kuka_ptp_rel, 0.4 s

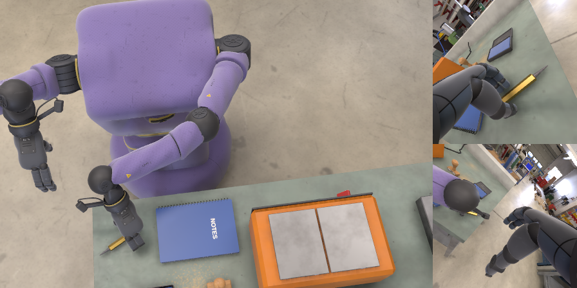R joints 145 49 -72 103 94 -108 54, 511 -252 218, 0 0 -100, 100 0 0, 83, tips 17 -11 104, 26 92 107, 7 92 107. L joints 127 -19 -93 50 73 -98 93, 642 -98 15, -1 0 -100, -88 -48 1, 35, tips 17 -15 106, 26 -66 106, 7 -66 106. Torso joints 125. Camera 1004 91 1290, -42 5 -90, 13 99 0

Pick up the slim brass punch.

L: GRIP(20.0)
L: SET_thumb({thumb_x 0.1, thumb_y -6.3, thumb_z 0.0})
L: SET_index({index_x 0.0, index_y 7.5, index_z 0.0})
L: SET_middle({middle_x 0.0, middle_y 7.5, middle_z 0.0})
